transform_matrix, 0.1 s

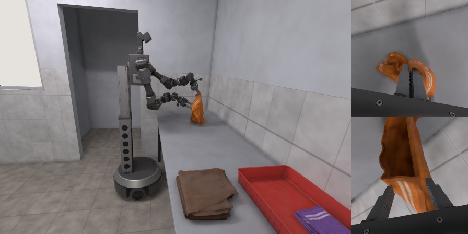R 574 -94 218, 87 -21 -44, 37 87 31, 60. L 647 -100 351, 57 9 -82, -34 -88 -33, 3. Base. Camera 92 -1753 638, 18 94 -30, 98 -17 4
right matrix: -0.316 0.372 0.873 0.574 0.435 0.874 -0.215 -0.094 -0.843 0.312 -0.439 0.218; gripper: 0.060
left matrix: 0.752 -0.339 0.566 0.647 -0.462 -0.883 0.086 -0.100 0.470 -0.326 -0.820 0.351; gripper: 0.003
base: 0.000 0.000 0.000

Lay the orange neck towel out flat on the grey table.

right matrix: -0.317 0.369 0.874 0.574 0.435 0.875 -0.212 -0.101 -0.843 0.313 -0.438 0.213
left matrix: 0.752 -0.338 0.566 0.647 -0.461 -0.883 0.085 -0.100 0.471 -0.325 -0.820 0.352; gripper: 0.004
base: 0.000 0.000 -0.001
